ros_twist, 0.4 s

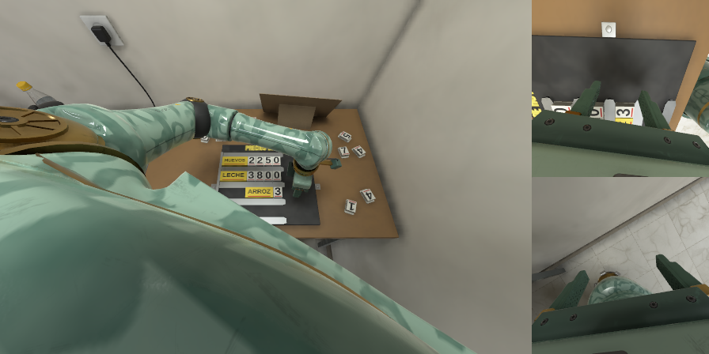R 54 -313 562, -3 -39 -92, -96 -23 13, 110. L 370 74 865, 0 0 -100, -94 -35 0, 63. Base. Head 32 63. Camera 99 33 1416, 39 24 -89, 53 -85 0

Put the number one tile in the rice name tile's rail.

right_twist: {linear: {x: 0.000, y: 0.000, z: 0.000}, angular: {x: 0.00, y: 0.00, z: 0.00}}
right_gripper: {position: 0.110}
left_twist: {linear: {x: 0.000, y: 0.000, z: 0.000}, angular: {x: 0.00, y: 0.00, z: 0.00}}
left_gripper: {position: 0.063}
cmd_vel: {linear: {x: 0.064, y: 0.034}, angular: {z: -0.469}}
head: {pan: 0.00, tilt: 0.00}
